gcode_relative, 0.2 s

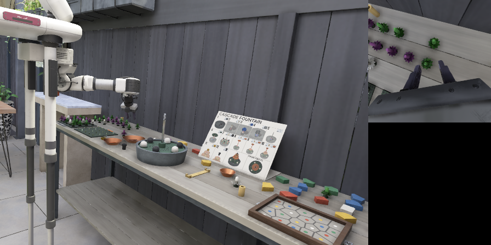R 792 142 101, 40 26 -88, 53 -85 -1, 44. Base. Camera -345 -1460 446, 72 67 -17, 69 -72 11

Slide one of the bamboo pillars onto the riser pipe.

G91 G1 X18.9 Y43.9 Z-1.4 A1.4 B-2.3 C-2.9 S44.2
